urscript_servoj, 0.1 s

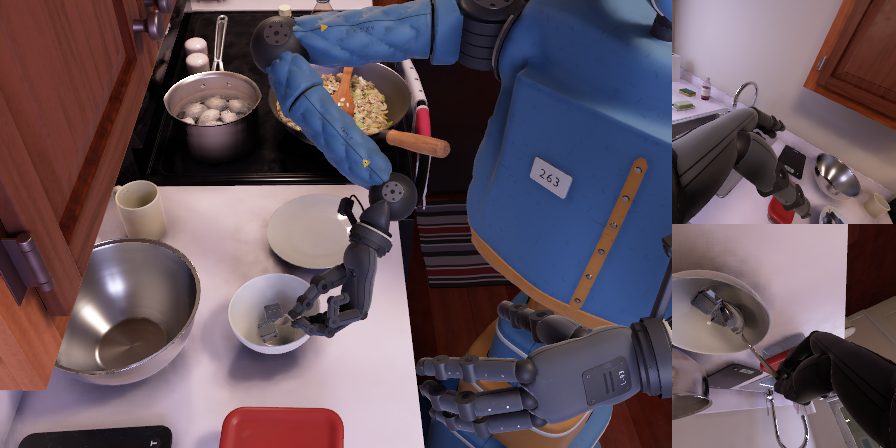R joints 89 49 -120 132 3 -69 -33, 494 -205 150, 97 -25 -6, 10 58 -81, 0, tips 17 41 123, 24 55 125, 6 52 124, -14 43 56. L joints 52 21 -16 113 59 -78 66, 529 76 406, 2 -87 -49, -100 2 -9, 96, tips 17 13 122, 29 -106 124, 6 -107 125, -18 -107 121. Torso joints 477. Camera 864 223 909, -51 -49 -71, -70 72 0
servoj([1.5553, 0.8481, -2.0956, 2.3030, 0.0600, -1.2041, -0.5789]) # right
rq_move(255) # right
set_thumb([0.017, 0.041, 0.123]) # right
set_index([0.024, 0.055, 0.125]) # right
set_middle([0.006, 0.052, 0.124]) # right
set_ring([-0.014, 0.043, 0.056]) # right
servoj([0.9045, 0.3726, -0.2766, 1.9713, 1.0307, -1.3631, 1.1459]) # left
rq_move(0) # left
set_thumb([0.017, 0.013, 0.122]) # left
set_index([0.029, -0.106, 0.124]) # left
set_middle([0.006, -0.107, 0.125]) # left
set_ring([-0.018, -0.107, 0.121]) # left
set_torso([0.477])

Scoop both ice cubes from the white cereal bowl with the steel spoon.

servoj([1.5959, 0.9219, -2.1361, 2.3403, 0.0518, -1.0463, -0.6709]) # right
set_thumb([0.019, 0.064, 0.112]) # right
set_index([0.023, 0.038, 0.117]) # right
set_middle([0.006, 0.048, 0.121]) # right
set_ring([-0.013, 0.042, 0.056]) # right
